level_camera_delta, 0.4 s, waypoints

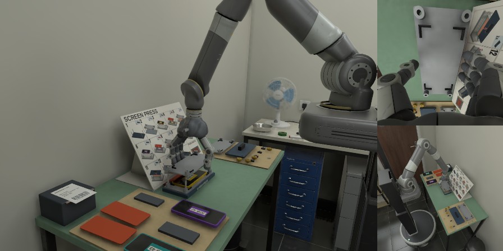R 20 385 976, -2 100 1, -87 -2 50, 104, tips 0 -65 176, 30 62 178, 0 63 178, -30 62 178. Base. Camera 481, 0 24 97, 100 -2 0

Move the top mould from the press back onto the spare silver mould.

R500503500501501501497t500504500i500496500m500496500r500496500 B500500500
